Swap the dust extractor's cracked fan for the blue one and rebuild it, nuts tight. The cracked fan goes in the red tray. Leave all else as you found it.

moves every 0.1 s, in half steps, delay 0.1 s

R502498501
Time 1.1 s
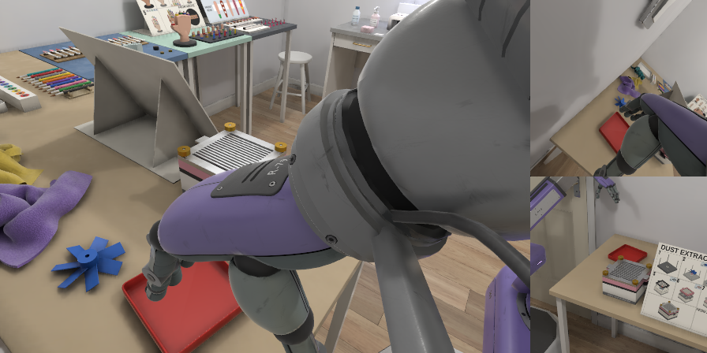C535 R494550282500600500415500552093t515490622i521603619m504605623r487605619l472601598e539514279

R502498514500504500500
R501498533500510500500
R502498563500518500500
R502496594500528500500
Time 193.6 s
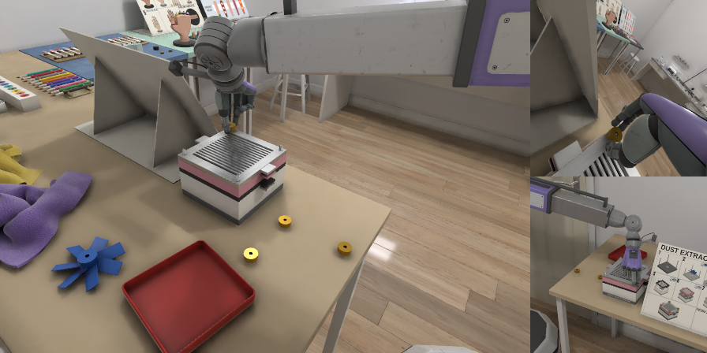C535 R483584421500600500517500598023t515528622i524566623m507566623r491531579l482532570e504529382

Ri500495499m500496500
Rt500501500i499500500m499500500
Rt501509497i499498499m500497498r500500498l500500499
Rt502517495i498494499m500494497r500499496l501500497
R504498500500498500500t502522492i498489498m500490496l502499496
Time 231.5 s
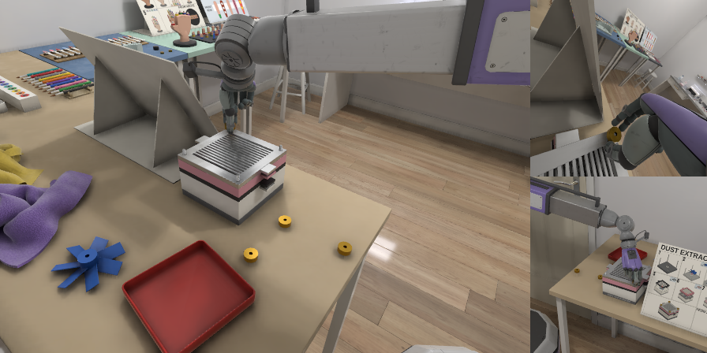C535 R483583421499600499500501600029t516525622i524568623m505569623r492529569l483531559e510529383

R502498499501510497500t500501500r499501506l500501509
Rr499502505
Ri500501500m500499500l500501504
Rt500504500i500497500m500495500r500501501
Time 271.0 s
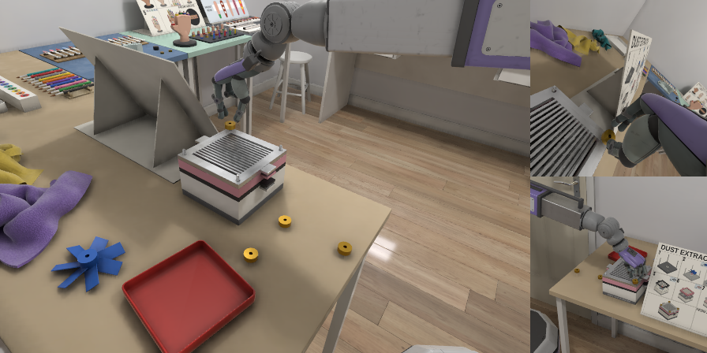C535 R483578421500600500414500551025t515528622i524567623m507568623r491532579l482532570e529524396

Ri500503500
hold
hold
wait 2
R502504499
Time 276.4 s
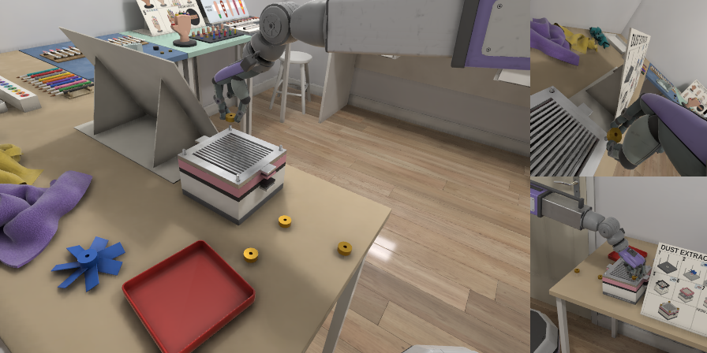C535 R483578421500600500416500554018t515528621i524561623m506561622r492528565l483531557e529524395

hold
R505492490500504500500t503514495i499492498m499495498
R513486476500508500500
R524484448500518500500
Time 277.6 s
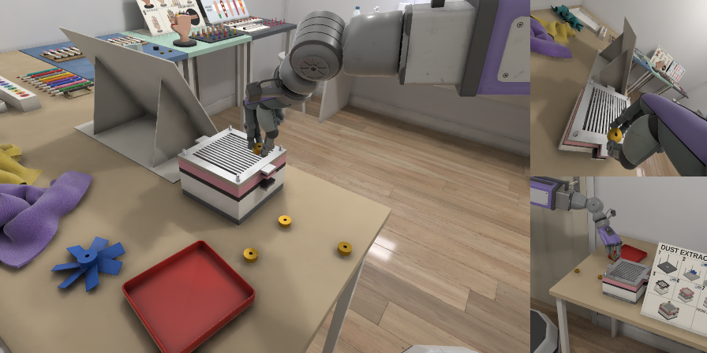C535 R501576380499600500452499588017t515528621i523561623m506560622r492529564l483531557e542522350

R547546396499538498500t503520493m500494498
R546560399498536497500
R544566400498536497500
R545566402499536498500
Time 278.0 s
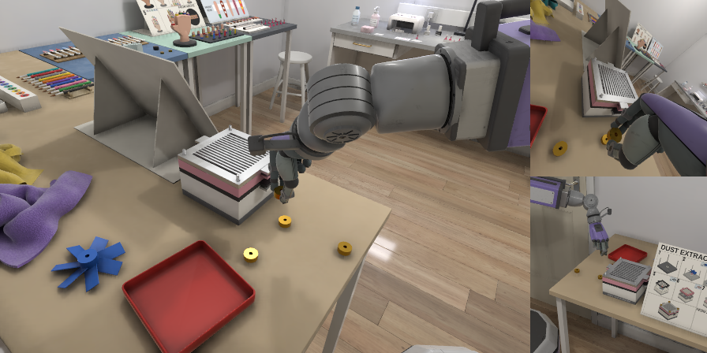C535 R511585358499600501479499598017t515528621i523561623m506560622r492529564l483531556e545529328

R544566403499536498500
R540568412496532498500
R534566425496528498500
R526556447496520498500
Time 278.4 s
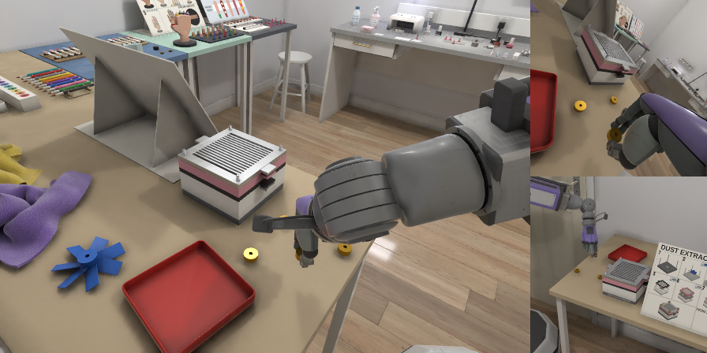C535 R521601336499600501507499600017t515528621i523561623m506560622r492529564l483531556e546543308

R514546470498512497500
R507530489
R502514496
R502504499
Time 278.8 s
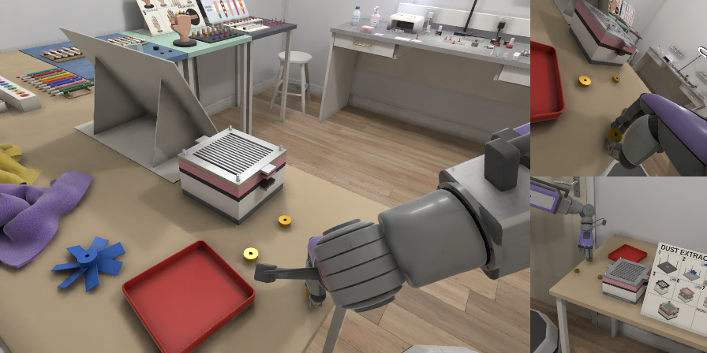C535 R523609330500600501515499599017t515528621i523561623m506560622r492529564l483531556e546548305

R500500500498500501500
hold
hold
R501500502t502515495i499492498m500495498
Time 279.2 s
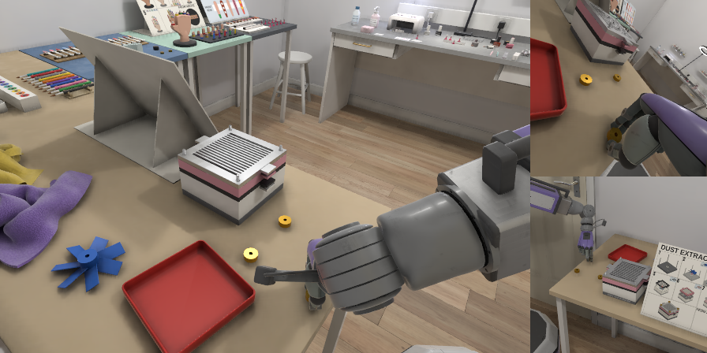C535 R523609330500600500515500599017t515528621i523561623m506560622r492529564l483531556e546549305

Rt500505498i500497499m500498499
Rt500499500i500501500m500501500r500500499
Rr500501500
Ri499501500m500501500r499500500
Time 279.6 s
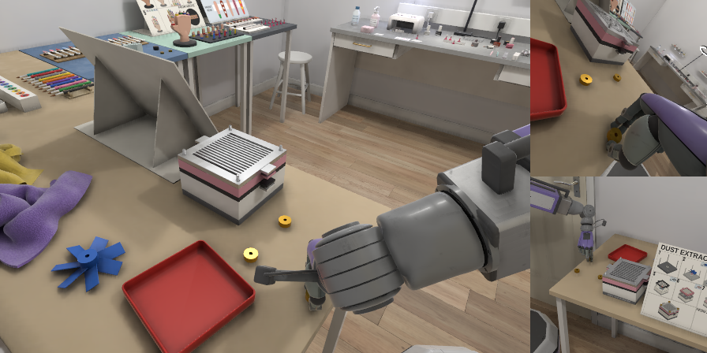C535 R523609330500600500515500599019t515527621i523561623m506561622r492529564l483531556e546549305

Rt501500500i500501500m500501500r499500500
Rt500498500i500503500m500503500r500500499
Rt500493500i500510500m500510500r500500503l500500504
Rt500492500i500510500m500510500r500501505
Rt500495500r500501506l500500509
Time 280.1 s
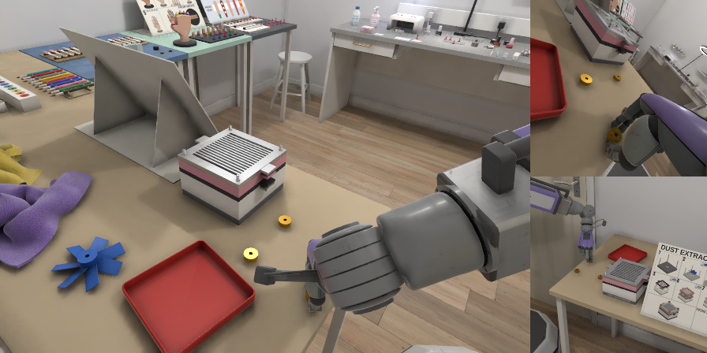C535 R523609330500600500515500599027t515524621i523566623m506565623r492529565l483531557e545549305

Rt500499500
Rt500502500r500501503l500501507
Rr499501503l500501506
Rr499501503l500502505
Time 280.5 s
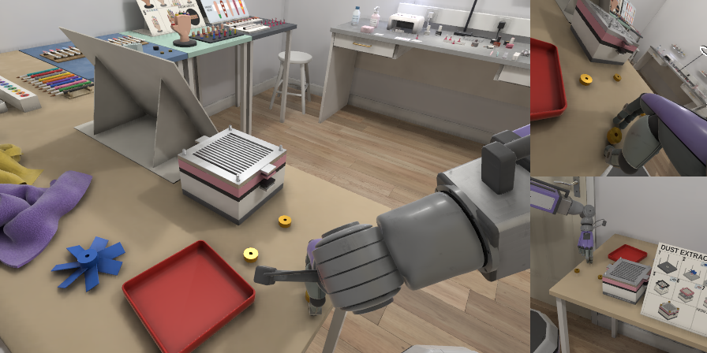C535 R523609330500600500515500599038t515520621i523573623m506573623r492530572l482531565e546549305

R503496501t500501500i501500500r499501503l500501502
R503486501r500500502l500501502
R501474502
R501458502r500500501
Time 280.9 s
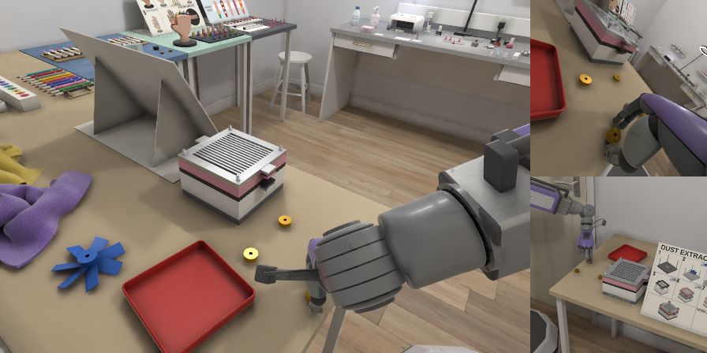C535 R523608330500600500515500599037t515521621i524573623m506573623r491532577l481532569e546548305

R501446502
R501452502l501500501
R500466500
R500482500
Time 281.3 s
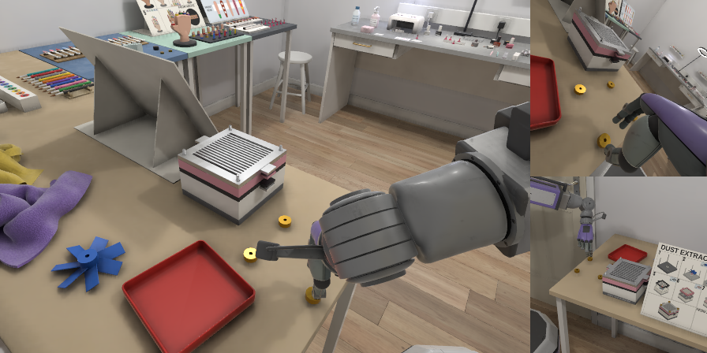C535 R523599330500600500515500599037t515521621i524573623m506573623r491532578l481532570e546540305

hold
hold
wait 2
Rt500499501i500503500m500501500
Rt500485503i500519498m500511500r499502506l500501502
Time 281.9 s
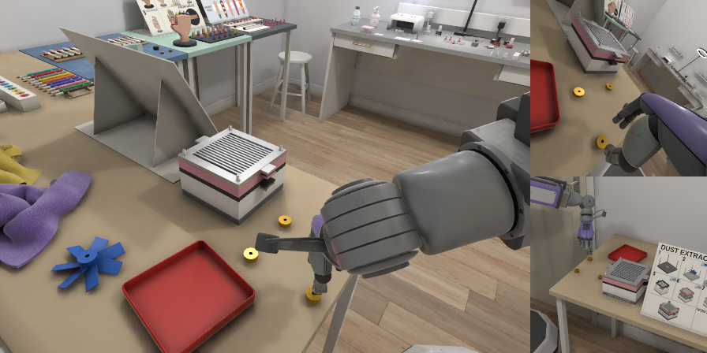C535 R523597330500600500515500599037t515521621i524573623m506573623r491532578l482532571e546538305

Rt499465500i499539489m500530497r497521527l499506514
Rt500452489i498548480m499545489r495559536l491536531
Rt500457482i497538478m498546481r496585521l487574519
Rt500473483m498530484r499575499l487579496
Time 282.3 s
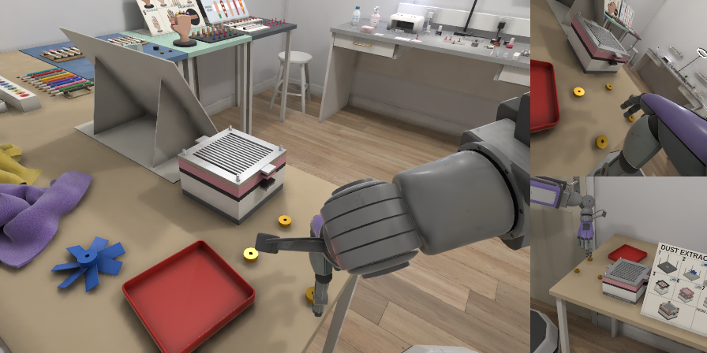C535 R523597330500600500515500599093t515481620i523617610m506609617r487567612l476550596e546538305

Rt500489490i499508493m499515490l495557477
Rt501496496m500505496r502517490l500523483
Rt501499498r501509493l501508491
R501494502t500502501i500497503m500496504r500498503l502498503
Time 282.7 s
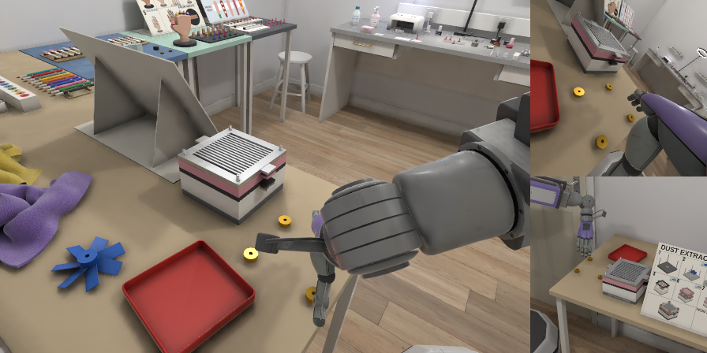C535 R523597330500600500515500599093t515463606i521630599m504631604r488627603l468621581e546538305

R499484503500498500500t500507504i500493507m500492508r500492508l503494507
R485474507500484500500t500509508i500490509m500489510r500489510l503491510
R465466512501466502500t500511509i500489509m500489509r500495504l502496504
R442464519499444503500t500510507i500494505m500494504r500495503l501497503
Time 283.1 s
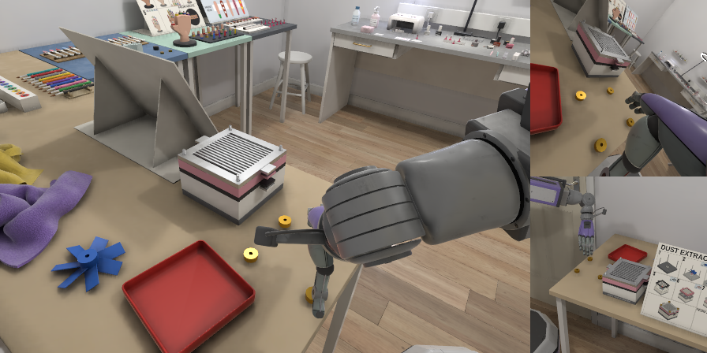C535 R521593330500600500506500600093t515470611i521622607m504622612r488621610l471614588e546536305

R423466528499422503500t500505503i500495504m500496502
R413470534499410503500i500497502
R417472541499406505500t500501500
R430472547497406507500
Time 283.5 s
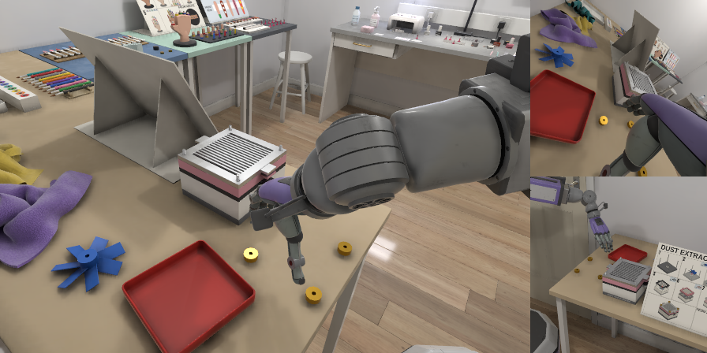C535 R504587336500600499452501588093t515477617i521616612m504617615r488617612l472613590e546530313

R448470553497406507500t500500501i500497501m500498501
R462470556497412507500t500500499i500499500m500500501
R473472563497416507500t500500499i500501500
R481474568496420505500t500500499i500502499
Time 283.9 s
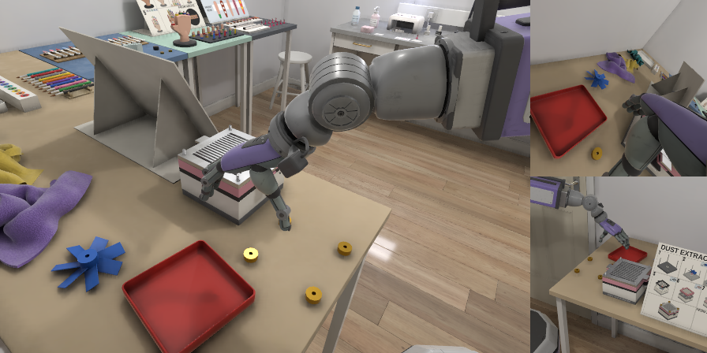C535 R494581347500600496408501539093t515478616i521614612m504616616r488617612l472613590e545526334

R490472576496416505500
R499470583496412505500
R508472586495410503500
R515474589494410501500
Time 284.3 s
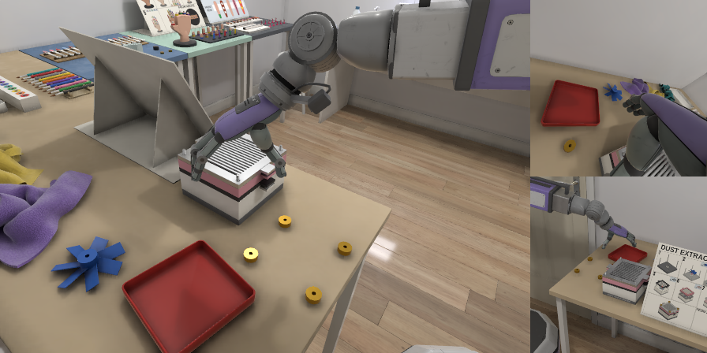C535 R492576362501600494403500478093t515478616i521616612m504617616r488617612l472613590e541522361

R518482576493428500500
R515494554496450500500
R509504530497472499500
R506508513499488498500
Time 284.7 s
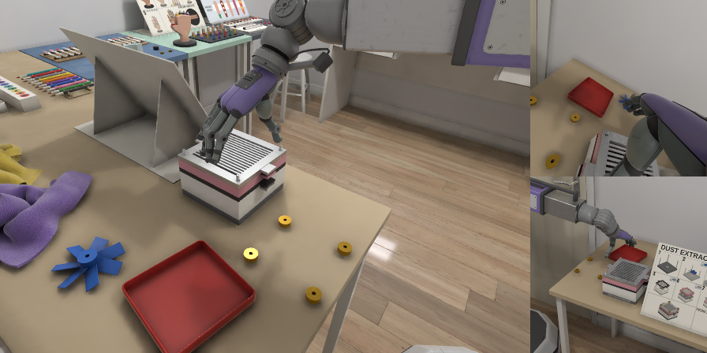C535 R495573377504600492424498435093t515478616i521616612m504617616r488617612l472613590e533521388

hold
hold
hold
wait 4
R501512502
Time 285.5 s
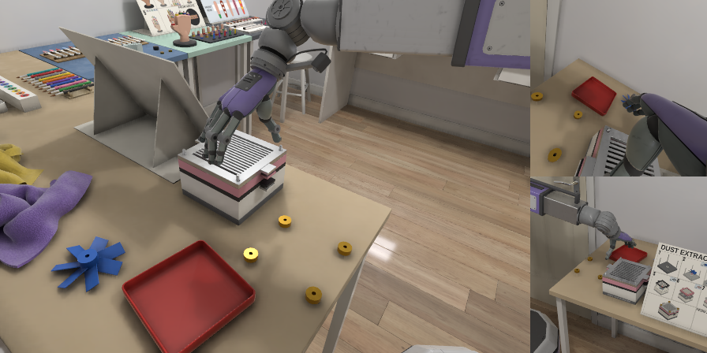C535 R495574377504600492425498434093t515478616i521616612m504617616r488617612l472613590e532522388

R501526502
R500540500
R500550500
R502550499
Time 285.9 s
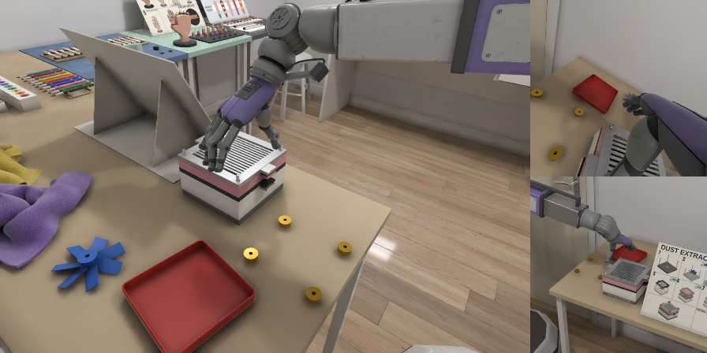C535 R495579377505600492425498434093t515478616i521616612m504617616r488617612l472613590e532526388

R503538501
R503524501
R502512499
R502504499t498501500
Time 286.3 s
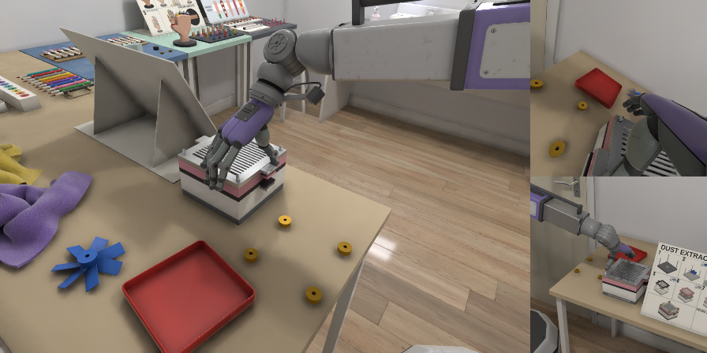C535 R495588377505600492425498434093t516478616i521616612m504617616r488617612l472613590e532534389

hold
hold
Ri501497502m500497502r499497502
Rm500494503r499495503
Ri501497502m500493502r499495503
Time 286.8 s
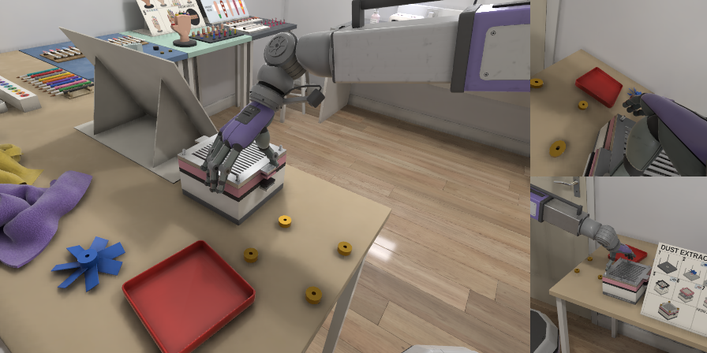C535 R495589377504600492425498434093t516479616i522614612m504616617r487616613l472613590e532534388

Ri500497502m500493502r500494503
Ri500497502m500493502r500494503
Ri500497502r500494503
R501500502i500497502m500495502r500494503
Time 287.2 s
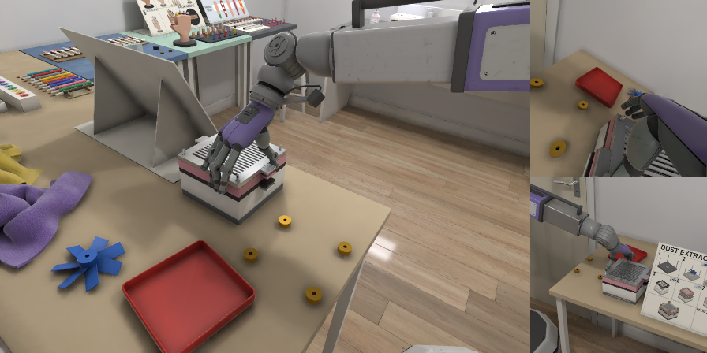C535 R495589377504600492425498434093t516479616i522610615m504607620r487608617l472613590e532534388

Ri500497502m500495502r501495502
Ri500497502m500494502
Ri500497502
Ri500497501r500499500
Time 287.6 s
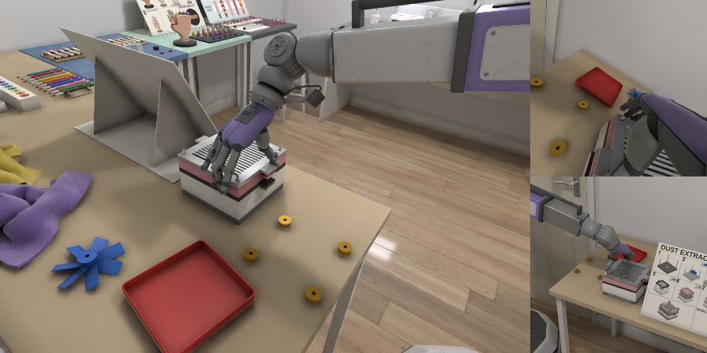C535 R495589377505600492425498434093t516479616i522607617m504600623r488603620l472613590e532534388

Ri499496501
Rt499502501m500498500r500499500l500498501
Rt499505503i499497501m500495500r500496500l500495504
Ri500499501r500495500
Rt499502501m500495500l500495504
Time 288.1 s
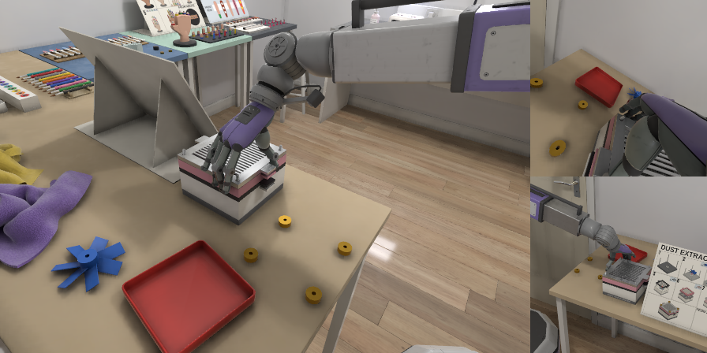C535 R495589377505600492425498434093t516480617i521602619m504597623r488601620l472611592e532534388

Rt499499499i500499501m500495500r500501500l500495504
Ri500498501m499500500l500495504
Ri500496501l500496503
Ri500496501m500501500l500495503
